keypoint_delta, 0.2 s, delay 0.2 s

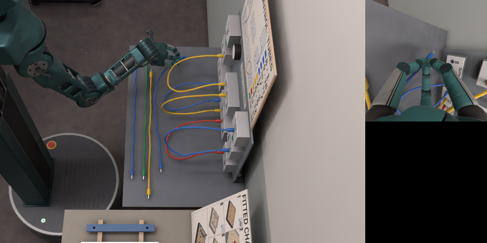R 67 1531 1055, 70 66 29, 71 -56 -44, 0, tips 0 -8 154, 3 2 153, -8 4 154. Base. Camera 2428, 5 89 45, 100 -6 0

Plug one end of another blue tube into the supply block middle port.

R529501511508523446547440377t500538471i461478458m541476459 B500500500
